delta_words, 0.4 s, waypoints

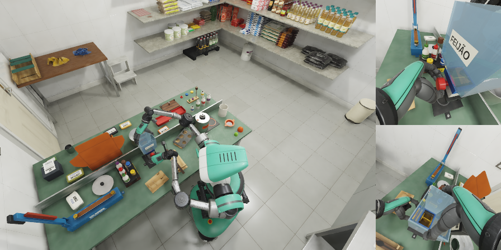R -313 1060 741, 15 97 -17, -76 0 -65, 96, tips 19 -19 120, 21 113 119, 4 112 121, -13 111 119, -28 110 98. L -279 1225 697, -45 67 59, 78 -3 63, 28, tips 11 -25 124, 25 -69 125, 7 -69 125, -10 -43 56, -22 -42 51. Base. Camera 2216, 0 77 64, 100 -1 0

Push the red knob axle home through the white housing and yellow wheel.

R near 2 tipnear 1t498497498i500503498m500503498r500503498l500503498 L right 0 tipaway 0 open 3t501501500i500498500m500498500
